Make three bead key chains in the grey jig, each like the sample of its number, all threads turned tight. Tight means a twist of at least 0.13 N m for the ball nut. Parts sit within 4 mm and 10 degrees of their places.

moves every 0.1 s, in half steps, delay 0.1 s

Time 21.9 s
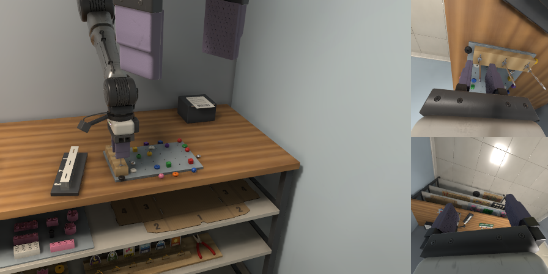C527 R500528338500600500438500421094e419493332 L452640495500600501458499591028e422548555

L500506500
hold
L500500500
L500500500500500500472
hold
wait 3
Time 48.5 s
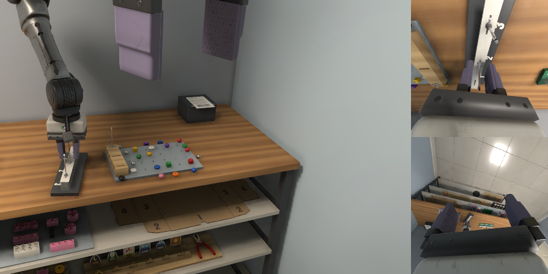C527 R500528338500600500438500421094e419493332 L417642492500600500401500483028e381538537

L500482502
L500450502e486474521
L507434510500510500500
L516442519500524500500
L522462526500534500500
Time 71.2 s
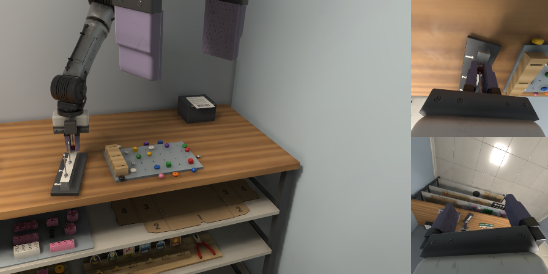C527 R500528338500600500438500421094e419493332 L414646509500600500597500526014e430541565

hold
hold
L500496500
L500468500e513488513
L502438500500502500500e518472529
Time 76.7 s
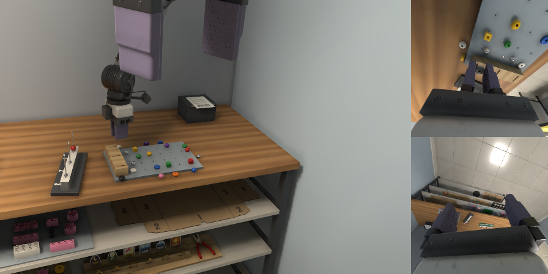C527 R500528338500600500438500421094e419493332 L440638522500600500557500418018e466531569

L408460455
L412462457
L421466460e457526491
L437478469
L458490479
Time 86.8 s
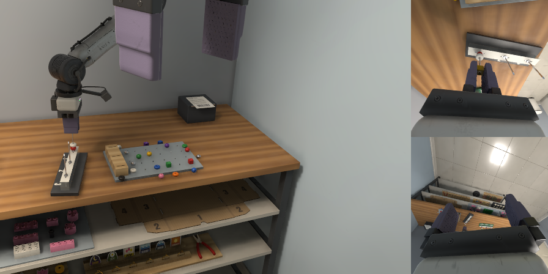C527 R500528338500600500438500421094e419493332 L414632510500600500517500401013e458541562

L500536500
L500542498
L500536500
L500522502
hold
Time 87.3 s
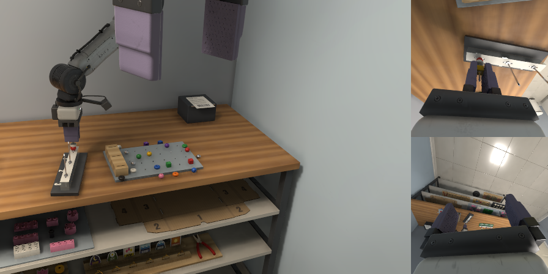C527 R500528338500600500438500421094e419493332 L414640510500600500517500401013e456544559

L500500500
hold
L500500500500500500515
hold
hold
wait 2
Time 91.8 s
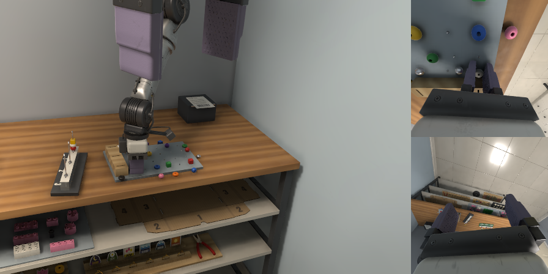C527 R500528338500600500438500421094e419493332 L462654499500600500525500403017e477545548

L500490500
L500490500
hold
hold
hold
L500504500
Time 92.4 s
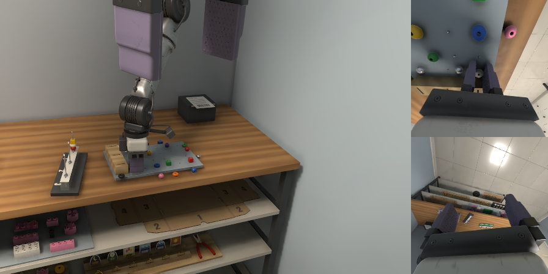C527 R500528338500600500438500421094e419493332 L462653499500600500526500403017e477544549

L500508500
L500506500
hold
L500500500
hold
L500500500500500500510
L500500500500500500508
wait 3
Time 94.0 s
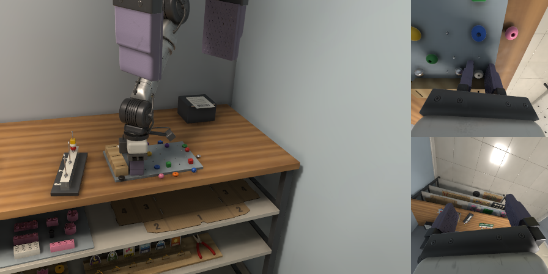C527 R500528338500600500438500421094e419493332 L462655499500600500525500403025e476545548

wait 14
L500502500500500500487
hold
hold
hold
hold
hold
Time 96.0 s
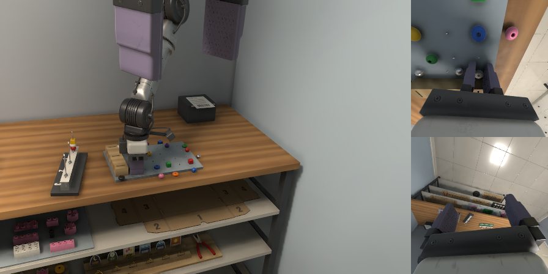C527 R500528338500600500438500421094e419493332 L462655499500600500525500403018e476545548

hold
L500502500500498502500
L500502500498498506500
hold
hold
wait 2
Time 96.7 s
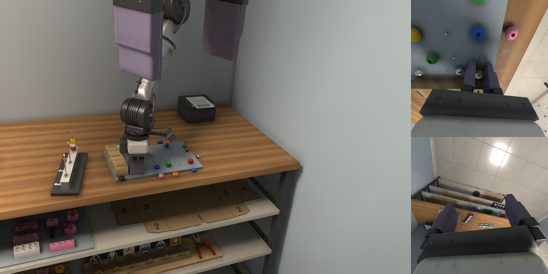C527 R500528338500600500438500421094e419493332 L462655499499600500525500403018e477545548

hold
hold
L500502500498500504500
hold
hold
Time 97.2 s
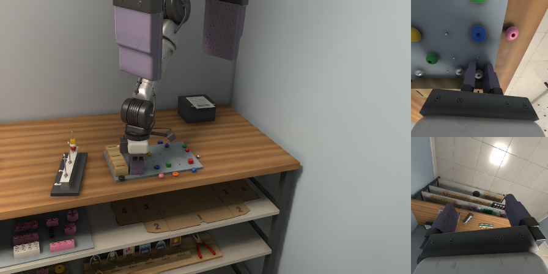C527 R500528338500600500438500421094e419493332 L462655499498600499525500403018e477544548

hold
hold
hold
L500502500500498504500
hold
hold
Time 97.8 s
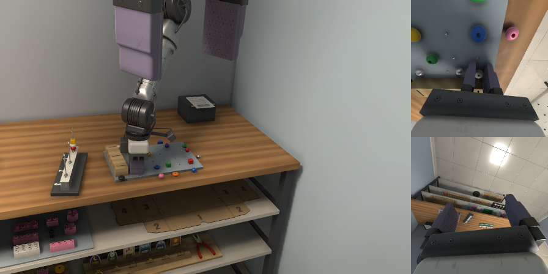C527 R500528338500600500438500421094e419493332 L462655499497600499525500403018e478544548

hold
hold
L500502500498498504500
hold
hold
hold
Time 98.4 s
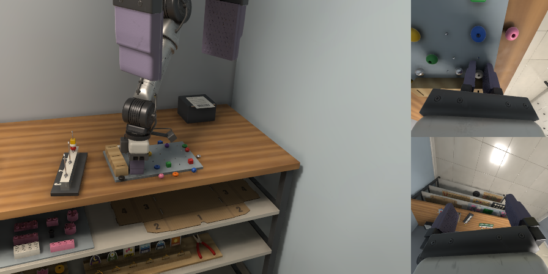C527 R500528338500600500438500421094e419493332 L462655499496600499525500403018e478544548

hold
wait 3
L500502500498500504500
hold
hold
hold
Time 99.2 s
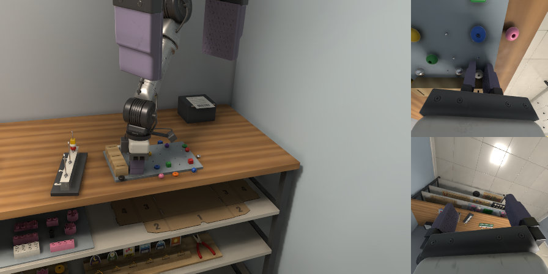C527 R500528338500600500438500421094e419493332 L462655499495600499525500403018e478544548

hold
hold
hold
L500502500500498504500
hold
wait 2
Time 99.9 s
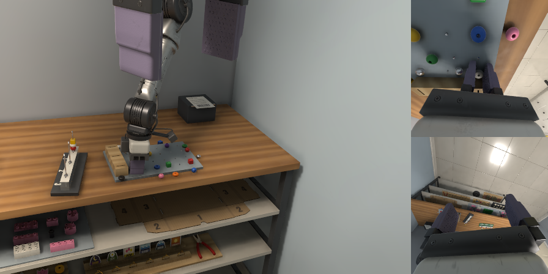C527 R500528338500600500438500421094e419493332 L462655499494600499525500403018e479544548

hold
L500502500498500504500
hold
hold
hold
hold
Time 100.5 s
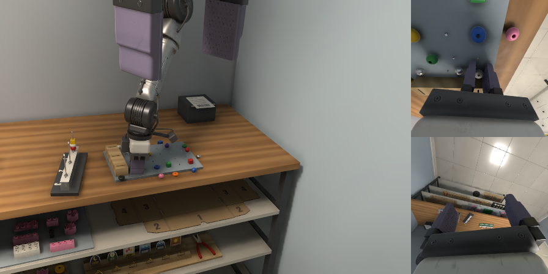C527 R500528338500600500438500421094e419493332 L462655499493600498525500403017e479544548

hold
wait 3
L500502500498498504500
hold
hold
hold
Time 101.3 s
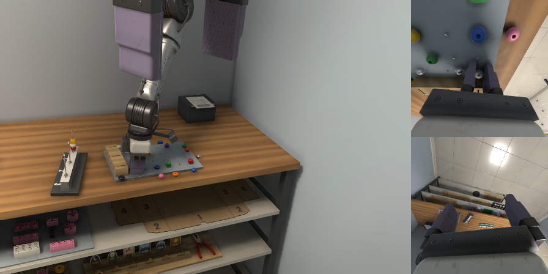C527 R500528338500600500438500421094e419493332 L462655499492600498525500403017e479544548

hold
hold
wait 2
L498502500500500504500
hold
hold
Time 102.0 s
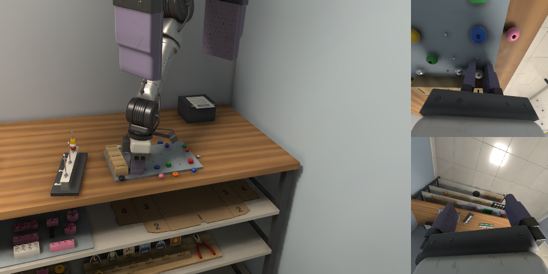C527 R500528338500600500438500421094e419493332 L462655499491600498525500403017e480543547

hold
hold
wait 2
L498502500498500504500
hold
hold
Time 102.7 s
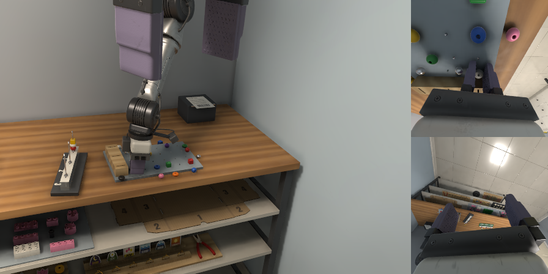C527 R500528338500600500438500421094e419493332 L462655499490600498525500403017e480543547

hold
hold
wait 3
L498502500498500504500
hold
hold
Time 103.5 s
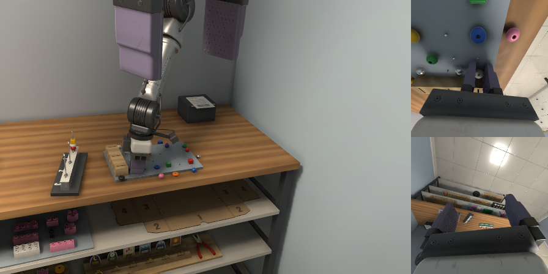C527 R500528338500600500438500421094e419493332 L462654499490599497525500403017e480543547

hold
hold
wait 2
L498502500498500504500
hold
hold
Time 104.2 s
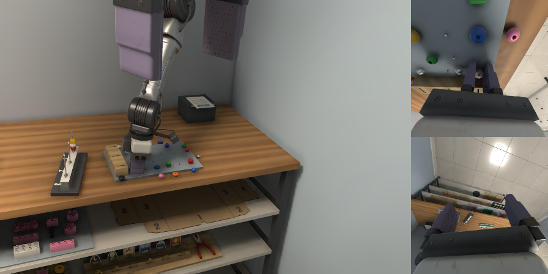C527 R500528338500600500438500421094e419493332 L462654499489599497525500403017e481543547

hold
hold
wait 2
L498502500500500504500
hold
hold
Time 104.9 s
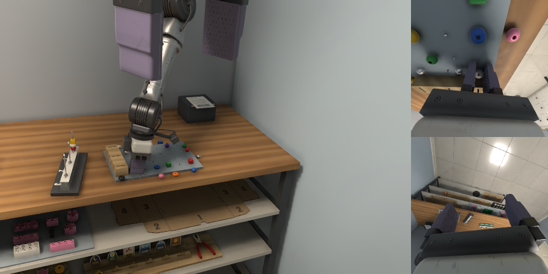C527 R500528338500600500438500421094e419493332 L462654499488599497525500403017e481543547

hold
L498502500498500504500
hold
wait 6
L498502500498500504500
hold
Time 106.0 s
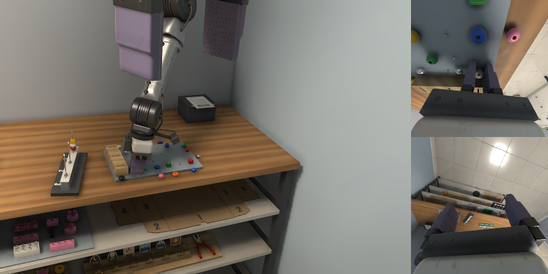C527 R500528338500600500438500421094e419493332 L462654499487599497525500403017e481543547

hold
hold
hold
L500500500500500500500
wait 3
L500500500500500500510
L500500500500500500508
hold
hold
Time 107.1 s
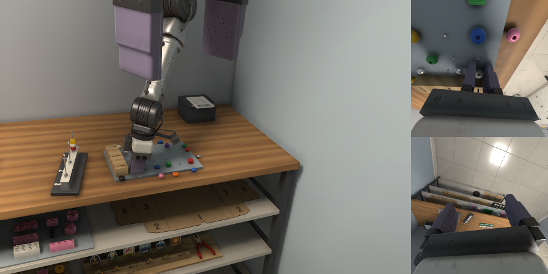C527 R500528338500600500438500421094e419493332 L462654499486599497525500403018e482543547

hold
hold
L500502500500500498500
L498502500502500494500
L498504500503500490500
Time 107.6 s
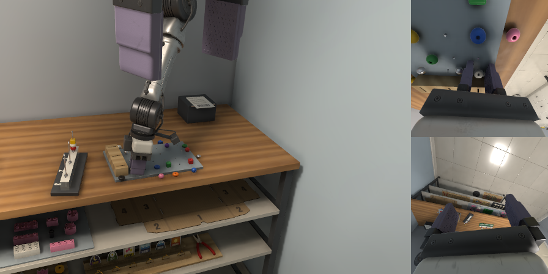C527 R500528338500600500438500421094e419493332 L462654499487599497525500403025e481543547

L498506500505500486500
L498506500505500486500
L498504500503498488500
L498504500501498492500
L498504500502500496500
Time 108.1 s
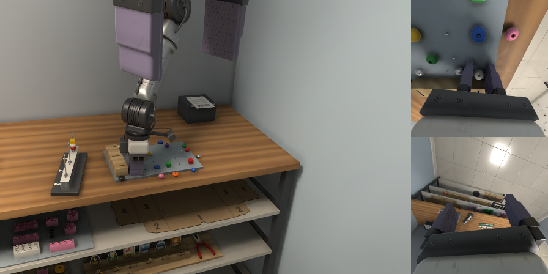C527 R500528338500600500438500421094e419493332 L462655499499600500526500403025e477545548

hold
hold
hold
hold
hold
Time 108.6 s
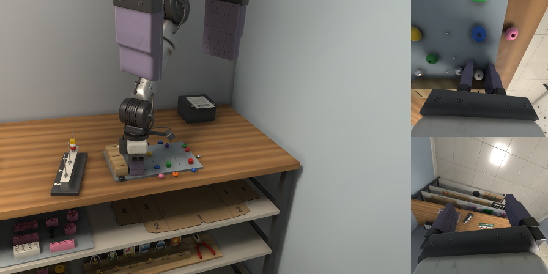C527 R500528338500600500438500421094e419493332 L462655499500600500526500403025e476545548

hold
hold
hold
hold
hold
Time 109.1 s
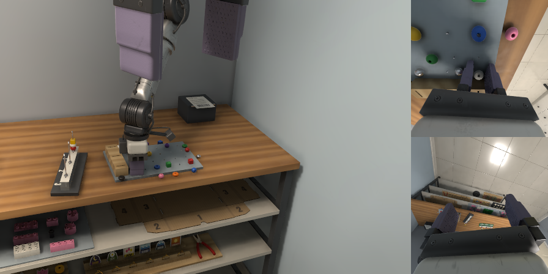C527 R500528338500600500438500421094e419493332 L462655499500600500526500403025e476545548

hold
hold
hold
hold
hold
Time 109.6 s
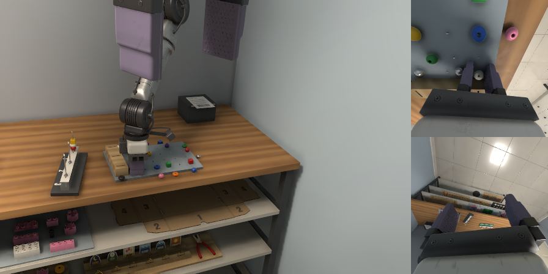C527 R500528338500600500438500421094e419493332 L462655499500600500526500403025e476545548

hold
hold
hold
hold
hold
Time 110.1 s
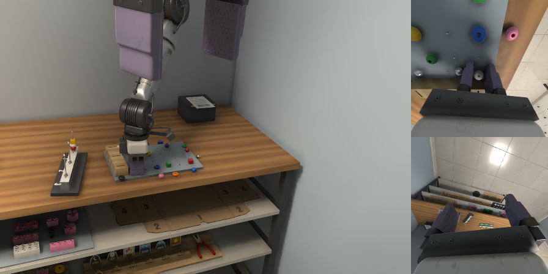C527 R500528338500600500438500421094e419493332 L462655499500600500526500403025e476545548

hold
hold
hold
hold
hold
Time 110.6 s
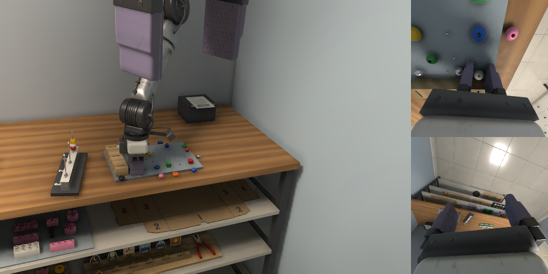C527 R500528338500600500438500421094e419493332 L462655499500600500526500403025e476545548

hold
hold
hold
hold
hold
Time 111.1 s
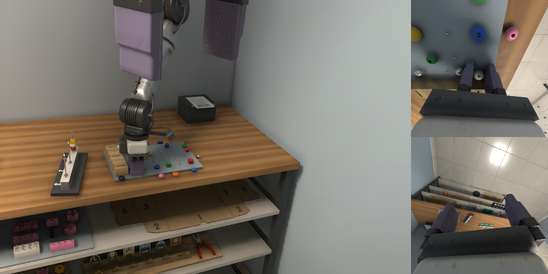C527 R500528338500600500438500421094e419493332 L462655499500600500526500403025e476545548

hold
hold
hold
hold
hold
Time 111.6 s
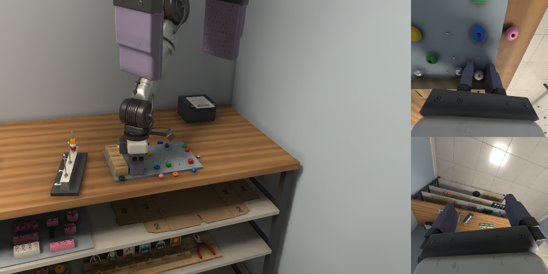C527 R500528338500600500438500421094e419493332 L462655499500600500526500403025e476545548

hold
hold
hold
hold
hold
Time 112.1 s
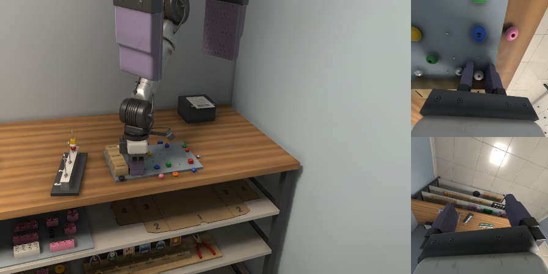C527 R500528338500600500438500421094e419493332 L462655499500600500526500403025e476545548

hold
hold
hold
hold
hold
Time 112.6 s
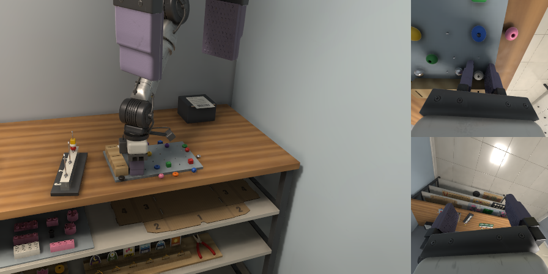C527 R500528338500600500438500421094e419493332 L462655499500600500526500403025e476545548

hold
hold
hold
hold
hold
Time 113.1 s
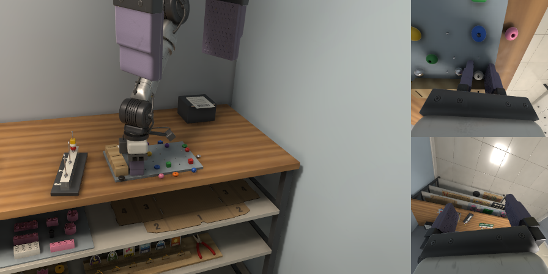C527 R500528338500600500438500421094e419493332 L462655499500600500526500403025e476545548

hold
hold
hold
hold
hold
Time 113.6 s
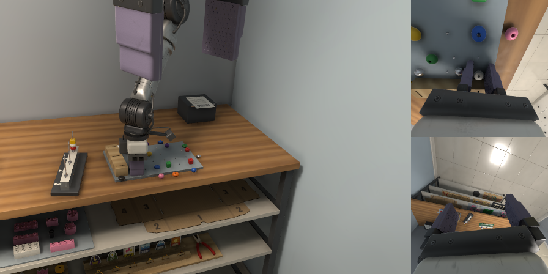C527 R500528338500600500438500421094e419493332 L462655499500600500526500403025e476545548

hold
hold
hold
hold
hold
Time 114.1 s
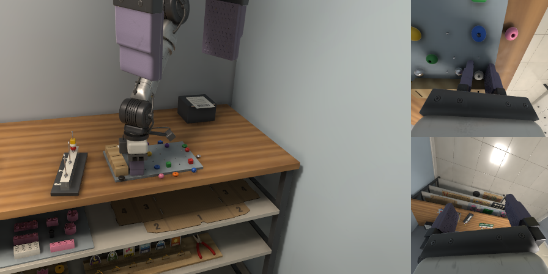C527 R500528338500600500438500421094e419493332 L462655499500600500526500403025e476545548

hold
hold
hold
hold
hold
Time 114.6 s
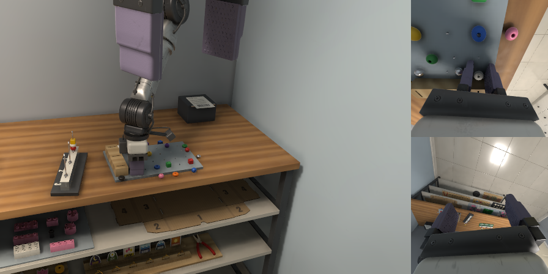C527 R500528338500600500438500421094e419493332 L462655499500600500526500403025e476545548

L498502500500500500487
hold
hold
hold
hold
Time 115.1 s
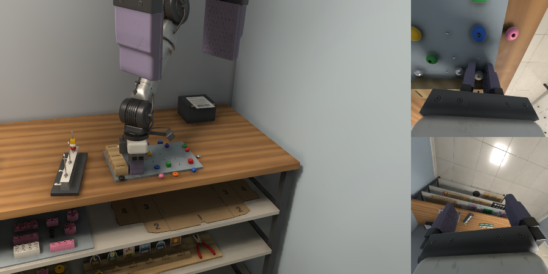C527 R500528338500600500438500421094e419493332 L462655499500600500525500403018e476545548

hold
hold
L500502500498500504500
L500502500498500506500
hold
hold
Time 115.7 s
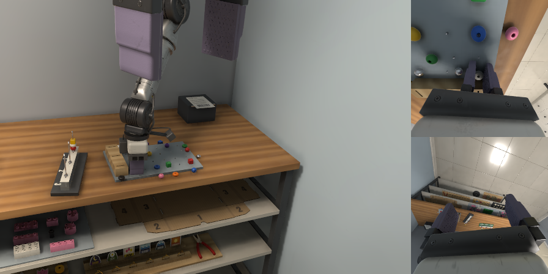C527 R500528338500600500438500421094e419493332 L462655499499600500525500403018e477545548

hold
hold
L498502500498500504500
hold
hold
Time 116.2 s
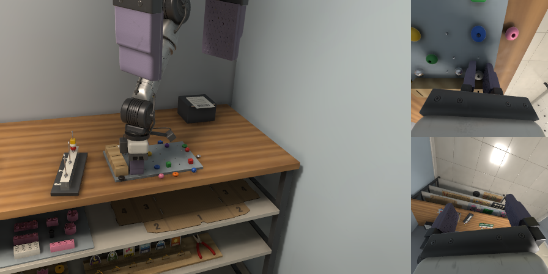C527 R500528338500600500438500421094e419493332 L462655499498600499525500403018e477545548

hold
hold
L500502500498500504500
hold
hold
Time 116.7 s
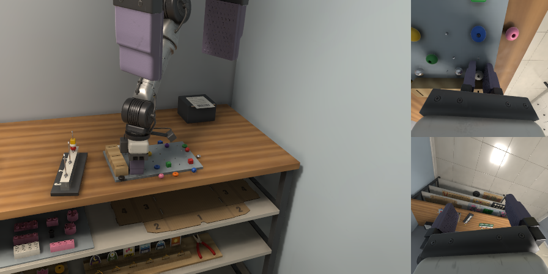C527 R500528338500600500438500421094e419493332 L462655499497600499525500403018e478544548

hold
hold
hold
L498502500498500504500
hold
hold
